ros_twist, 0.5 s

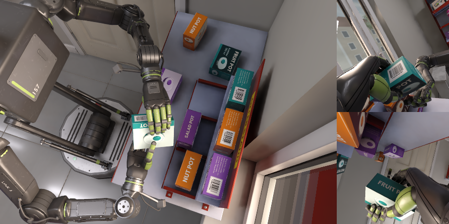R 482 -67 214, 14 82 56, -33 57 -75, 77, tips 15 1 124, 21 93 125, 4 92 125, -12 93 122, -28 95 107. L 476 -37 250, 23 -68 -70, -42 58 -70, 51, tips 15 -13 124, 21 -78 125, 4 -79 125, -12 -79 122, -28 -85 109. Base. Camera 634 -223 1030, -15 30 -94, 95 31 -6

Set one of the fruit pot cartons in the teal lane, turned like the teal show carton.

right_twist: {linear: {x: -0.058, y: -0.093, z: -0.065}, angular: {x: 0.00, y: 0.00, z: 0.00}}
right_gripper: {position: 0.079}
right_thumb: {thumb_x: 0.000, thumb_y: 0.000, thumb_z: 0.000}
right_index: {index_x: 0.000, index_y: 0.002, index_z: 0.000}
right_middle: {middle_x: 0.000, middle_y: 0.003, middle_z: 0.000}
right_ring: {ring_x: 0.000, ring_y: 0.004, ring_z: 0.000}
right_little: {little_x: 0.000, little_y: 0.001, little_z: -0.002}
left_twist: {linear: {x: 0.022, y: 0.040, z: -0.006}, angular: {x: 0.06, y: 0.10, z: 0.08}}
left_gripper: {position: 0.036}
left_thumb: {thumb_x: 0.000, thumb_y: 0.000, thumb_z: 0.000}
left_index: {index_x: 0.000, index_y: 0.000, index_z: 0.000}
left_middle: {middle_x: 0.000, middle_y: 0.000, middle_z: 0.000}
left_ring: {ring_x: 0.000, ring_y: 0.000, ring_z: 0.000}
left_little: {little_x: 0.000, little_y: 0.000, little_z: 0.000}
cmd_vel: {linear: {x: 0.000, y: 0.000}, angular: {z: 0.000}}
